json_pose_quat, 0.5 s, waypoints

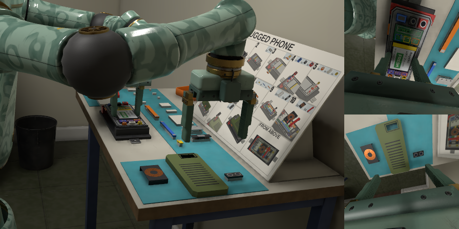R 527 -385 111, 1 0 -100, 100 1 1, 110. L 435 -58 43, 0 0 -100, 100 2 0, 51. Base. Camera 167 -1055 403, 35 88 -33, 94 -34 10
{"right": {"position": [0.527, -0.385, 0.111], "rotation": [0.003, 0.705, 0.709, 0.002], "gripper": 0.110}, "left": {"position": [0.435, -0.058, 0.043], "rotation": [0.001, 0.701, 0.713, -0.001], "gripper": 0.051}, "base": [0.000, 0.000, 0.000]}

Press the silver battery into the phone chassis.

{"right": {"position": [0.529, -0.386, 0.110], "rotation": [0.003, 0.705, 0.709, 0.001]}, "left": {"position": [0.435, -0.058, 0.041], "rotation": [0.000, 0.701, 0.713, -0.001], "gripper": 0.063}, "base": [0.000, 0.000, -0.001]}
